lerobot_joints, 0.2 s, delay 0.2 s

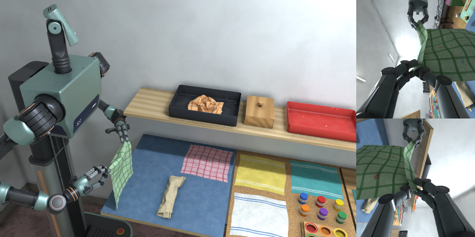R joints -56 29 125 135 -50 -132, 240 -116 1013, 50 87 7, -14 0 99, 0, tips 0 -7 146, 12 4 148, -12 1 146. L joints -55 24 125 130 -51 -129, 239 103 1012, 49 -87 7, 14 -1 -99, 0, tips 0 5 146, 12 -3 147, -12 -2 148. Torso joints 781. Base. Camera 754 -1015 1975, -18 80 -56, 97 23 2
{"right_j1.pos": -55.6, "right_j2.pos": 29.3, "right_j3.pos": 124.8, "right_j4.pos": 135.3, "right_j5.pos": -49.6, "right_j6.pos": -132.1, "right_grip.pos": 0, "right_thumb_x.pos": 0.0, "right_thumb_y.pos": -7.3, "right_thumb_z.pos": 146.1, "right_index_x.pos": 11.5, "right_index_y.pos": 4.1, "right_index_z.pos": 147.5, "right_middle_x.pos": -11.5, "right_middle_y.pos": 1.4, "right_middle_z.pos": 146.4, "left_j1.pos": -54.9, "left_j2.pos": 24.5, "left_j3.pos": 125.1, "left_j4.pos": 129.6, "left_j5.pos": -51.5, "left_j6.pos": -128.9, "left_grip.pos": 0, "left_thumb_x.pos": 0.0, "left_thumb_y.pos": 5.5, "left_thumb_z.pos": 145.9, "left_index_x.pos": 11.5, "left_index_y.pos": -3.5, "left_index_z.pos": 146.8, "left_middle_x.pos": -11.5, "left_middle_y.pos": -2.2, "left_middle_z.pos": 147.5, "t1.pos": 781.2, "forward.pos": 0.0, "left.pos": 0.0, "turn_left.pos": 0.0}

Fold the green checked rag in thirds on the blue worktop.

{"right_j1.pos": -56.3, "right_j2.pos": 26.8, "right_j3.pos": 121.9, "right_j4.pos": 134.4, "right_j5.pos": -52.9, "right_j6.pos": -134.4, "right_grip.pos": 0, "right_thumb_x.pos": 0.0, "right_thumb_y.pos": 10.4, "right_thumb_z.pos": 136.1, "right_index_x.pos": 11.5, "right_index_y.pos": -11.0, "right_index_z.pos": 140.1, "right_middle_x.pos": -11.5, "right_middle_y.pos": -10.4, "right_middle_z.pos": 139.7, "left_j1.pos": -55.8, "left_j2.pos": 22.4, "left_j3.pos": 122.1, "left_j4.pos": 129.4, "left_j5.pos": -54.5, "left_j6.pos": -131.9, "left_grip.pos": 0, "left_thumb_x.pos": 0.0, "left_thumb_y.pos": -12.2, "left_thumb_z.pos": 136.5, "left_index_x.pos": 11.5, "left_index_y.pos": 9.4, "left_index_z.pos": 140.4, "left_middle_x.pos": -11.5, "left_middle_y.pos": 12.8, "left_middle_z.pos": 140.0, "t1.pos": 781.3, "forward.pos": 0.0, "left.pos": 0.0, "turn_left.pos": 0.0}
